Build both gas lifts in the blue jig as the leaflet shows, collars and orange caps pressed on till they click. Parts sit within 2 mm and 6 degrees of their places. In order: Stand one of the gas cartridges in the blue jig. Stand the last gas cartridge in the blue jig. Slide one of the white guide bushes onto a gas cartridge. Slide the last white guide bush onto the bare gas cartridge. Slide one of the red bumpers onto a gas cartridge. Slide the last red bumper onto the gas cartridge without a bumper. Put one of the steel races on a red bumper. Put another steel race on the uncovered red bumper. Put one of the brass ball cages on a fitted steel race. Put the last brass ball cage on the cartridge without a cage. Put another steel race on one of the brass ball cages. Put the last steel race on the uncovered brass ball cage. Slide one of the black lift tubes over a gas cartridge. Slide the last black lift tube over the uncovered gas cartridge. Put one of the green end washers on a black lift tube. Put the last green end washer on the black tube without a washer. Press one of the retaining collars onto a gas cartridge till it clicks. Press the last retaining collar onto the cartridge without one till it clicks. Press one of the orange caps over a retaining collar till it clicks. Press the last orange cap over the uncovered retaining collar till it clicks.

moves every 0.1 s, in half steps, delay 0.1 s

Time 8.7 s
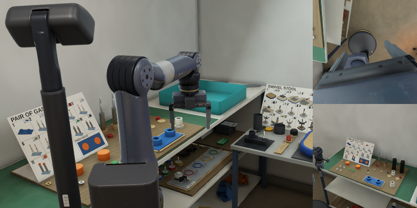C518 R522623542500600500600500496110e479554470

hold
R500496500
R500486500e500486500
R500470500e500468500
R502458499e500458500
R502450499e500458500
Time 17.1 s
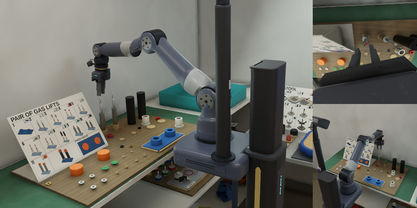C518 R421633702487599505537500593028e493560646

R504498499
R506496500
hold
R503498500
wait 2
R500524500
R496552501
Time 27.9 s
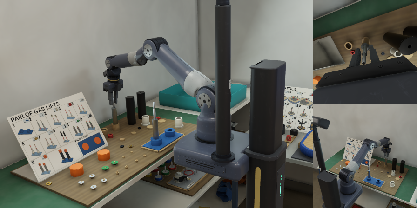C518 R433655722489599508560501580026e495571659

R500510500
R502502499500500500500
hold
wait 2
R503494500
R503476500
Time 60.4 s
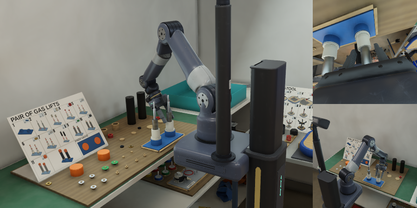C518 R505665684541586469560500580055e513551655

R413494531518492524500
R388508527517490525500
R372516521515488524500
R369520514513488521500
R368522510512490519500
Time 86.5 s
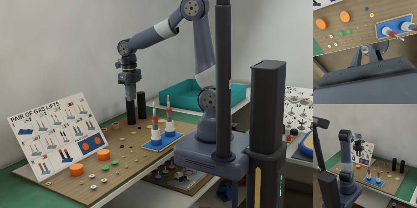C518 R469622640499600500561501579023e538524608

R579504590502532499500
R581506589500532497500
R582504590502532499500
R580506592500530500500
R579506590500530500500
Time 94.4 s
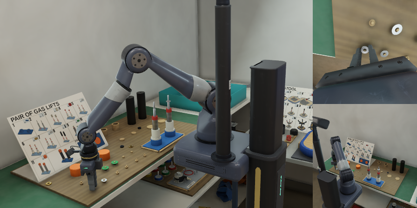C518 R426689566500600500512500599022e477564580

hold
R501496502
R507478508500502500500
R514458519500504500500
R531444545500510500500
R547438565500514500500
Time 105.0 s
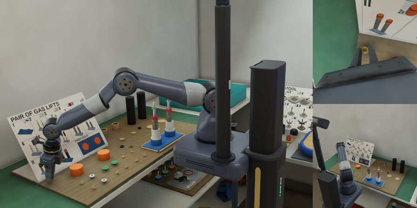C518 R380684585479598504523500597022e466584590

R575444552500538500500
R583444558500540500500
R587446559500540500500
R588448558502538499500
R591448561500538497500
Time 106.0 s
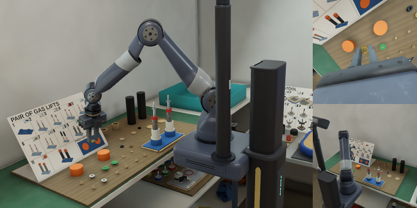C518 R426657616487598517581501559022e496541603

R592452563499536498500
R592450563499538498500
R592452563502538499500
R591454561502536499500
R592454563500536500500
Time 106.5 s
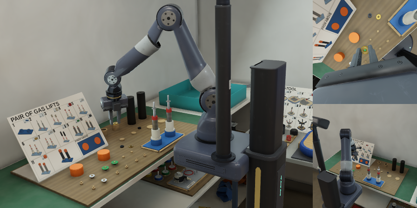C518 R450644633494598520596500529022e515530608

R592454563500538500500
R591454561502540499500
R588456561500540497500
R588456561500540497500
R587460559502542499500
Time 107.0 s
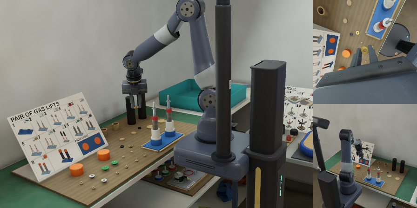C518 R474632649501598520600500492022e535524608

R577466552502540499500
R565472544500536500500
R547482533500526500500
R530490522502518499500
R515496511502510499500
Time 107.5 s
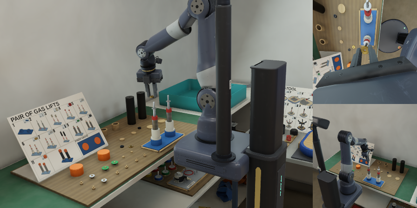C518 R489626659507598519593500464022e543523607

hold
hold
R500498500
R500502500
R500518500
R498534501
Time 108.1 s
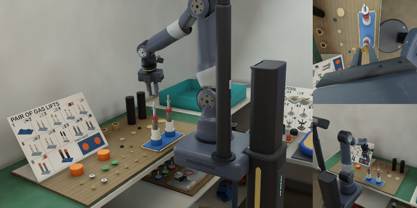C518 R490628660508598520593500463022e542523607

R498532501
R498522501
R500516500
R502516499
R502522499
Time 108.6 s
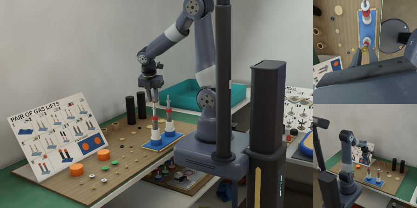C518 R489634660508598520593500463022e539524610

R502528499
R503528497
R503522497500500500516
R502512499
hold
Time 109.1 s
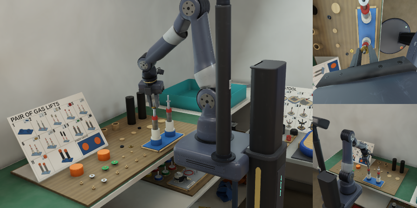C518 R490640659508598520593500463031e535524612

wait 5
R500500500
hold
hold
hold
R500472497
R496442495502500499500
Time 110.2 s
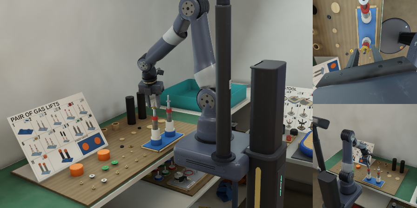C518 R489638659508598520593500463038e536524611

R483424496
R466430498498502501503
R438464499491506505500
R415508500484510506500
R409554503483514507500
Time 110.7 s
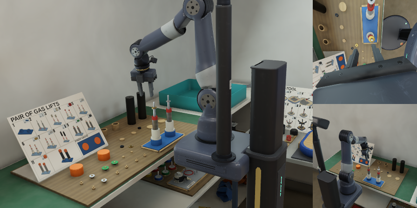C518 R476627658506599514591500459041e534525612

R420588503485514508500
R439610506488514508500
R454622506490514506500
R468628506492514507500
R477628510494514505500
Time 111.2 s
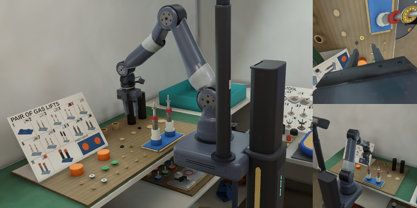C518 R460655659502600503585499447041e510536626

R484620509495514504500
R490602506498510504500
R495574504500506503500
R498548504500504503500
R500522503
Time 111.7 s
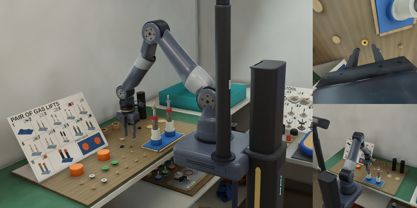C518 R457680661500600500580500440041e496550636

hold
hold
hold
hold
R504518499
R504536499
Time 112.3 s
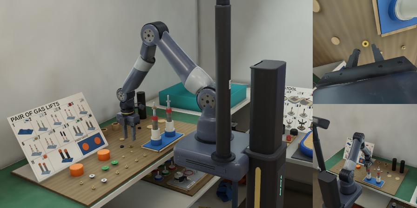C518 R457682661500600500580500440041e495551637

R504540499
R503534500
R503526500
R503518500500500500460
R502508499
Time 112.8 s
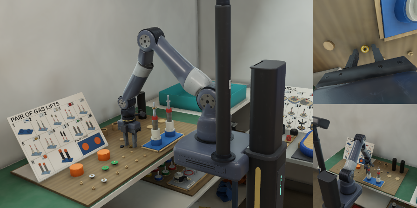C518 R458691661500600500580500440036e491557639

R502502499
hold
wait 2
R503496500
R504472502500502500500
R508442503
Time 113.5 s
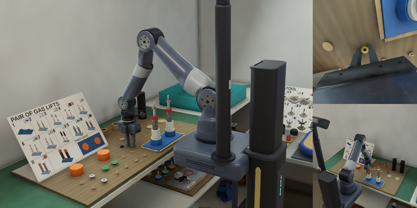C518 R458690661500600500580500440023e492556639

R517408507500502500500
R525386510500504500500
R532372512
R535370512499504498500
R536368514499506498500
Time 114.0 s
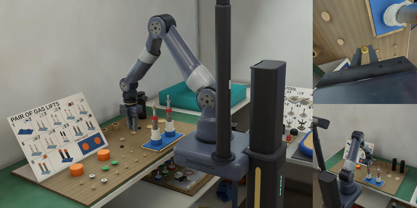C518 R463663664500600500578500438023e510538630

R539372517500506500500
R546374519500506500500
R554380522499508498500
R562402525500510497500
R572428530502512499500
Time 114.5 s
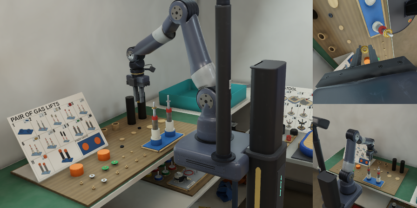C518 R475629669500600500574500433023e531527619

R585464537500514500500
R599490543499516498500
R599508543499514498500
R591512540502512499500
R572512530502510499500
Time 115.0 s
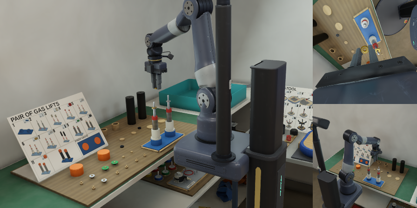C518 R499623679500600499565500424023e541524617

R546510519502508499500
R522506510
hold
hold
hold
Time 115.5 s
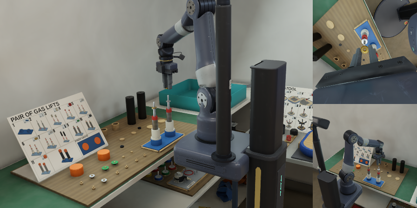C518 R507625683500600500561500421023e542524618

hold
R501522502
R500542503
R498542501
R500528500
R502518499
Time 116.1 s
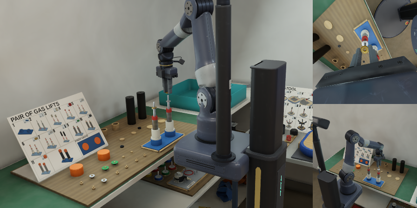C518 R507632683500600500561500421023e540526622

R502516499
R500522500
R502530499
R502530499
R502522499500500500515
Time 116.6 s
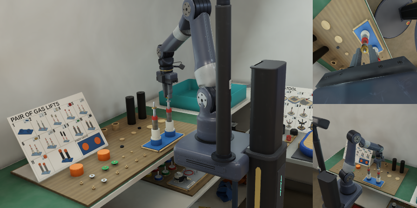C518 R507639683500600500561500421023e538527625

R502512499
hold
hold
hold
hold
R491480492500496500500
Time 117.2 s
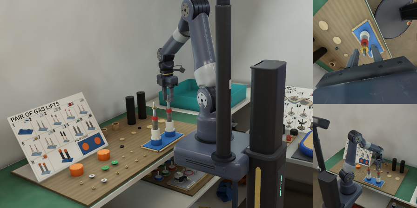C518 R507641683500600500561500421038e537527626

R480464480498490501500
R459460459498482501500
R440462441498474501500
R427464426497466503500
R426468421497464503500
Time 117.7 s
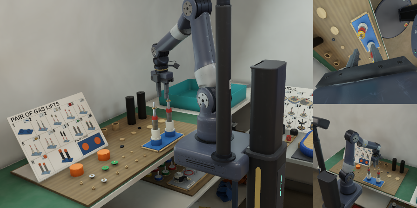C518 R497632673500600499573500432038e539525617

R425470417497462503500
R428474415497462503503
R431480412497462503500
R432486411496460501500
R435492408496458501500
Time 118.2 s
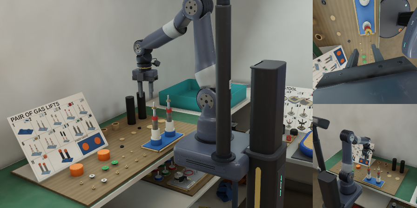C518 R477625650499600497592500461041e537524610

R437498407496460501500
R441506403496458501500
R445514404498458501500
R445528410498460501500
R442540413498462501500
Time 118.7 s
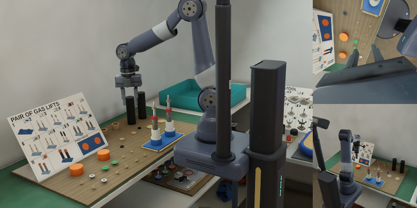C518 R461627624500600495600500499041e529525606

R440554422498462501500
R438564429500464500500
R436576436500466500500
R436580442501468502500
R435588448503470503500
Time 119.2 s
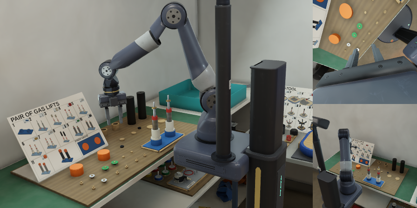C518 R444643604502600496595499532041e507534602

R435590453503472503500
R436594458501474502500
R439594463501476504500
R445586471501478504500
R453574477503482503500
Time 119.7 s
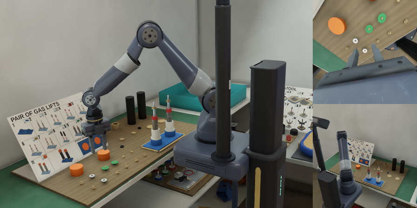C518 R427668592501600499584500554041e485551596

R467554484501488502500
R479536489500492503500
R490516495500496503500
hold
R501498502
